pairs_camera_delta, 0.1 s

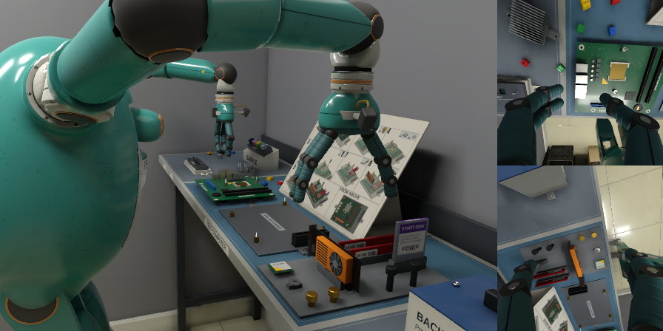R 146 37 639, -2 97 22, -99 2 -14, 126, tips 0 -75 146, 12 74 147, -12 74 147. L -76 -53 1342, -2 98 21, 35 20 -92, 54, tips 0 38 146, 12 -33 147, -12 -33 147. Base. Camera 1223, 2 -97 -23

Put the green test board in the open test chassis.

R: position x=+0 y=+0 z=+0 thumb thumb_x=+0 thumb_y=+0 thumb_z=+0 index index_x=+0 index_y=+0 index_z=+0 middle middle_x=+0 middle_y=+0 middle_z=+0 | L: position x=+0 y=+22 z=+5 rotation rx=+0.1 ry=+0.0 rz=-0.1 grip=-13 thumb thumb_x=+0 thumb_y=-6 thumb_z=-1 index index_x=+0 index_y=+5 index_z=-1 middle middle_x=+0 middle_y=+5 middle_z=-1 | base forward=+0 left=+0 turn_left=+0.0
